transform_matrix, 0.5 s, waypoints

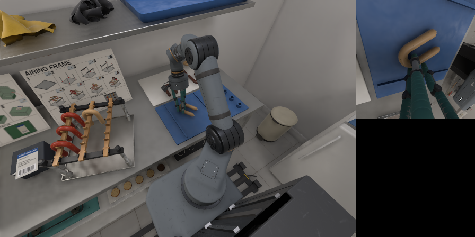R 458 -153 30, -34 7 -94, -63 -76 17, 27. Base. Camera 4 132 670, 51 -30 -81, -50 -87 0
matrix: 0.703 -0.626 -0.336 0.458 -0.645 -0.761 0.069 -0.153 -0.299 0.168 -0.939 0.030; gripper: 0.027
base: 0.000 0.000 0.000

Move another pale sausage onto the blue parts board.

matrix: 0.703 -0.626 -0.336 0.458 -0.645 -0.761 0.068 -0.153 -0.298 0.169 -0.939 0.030; gripper: 0.038
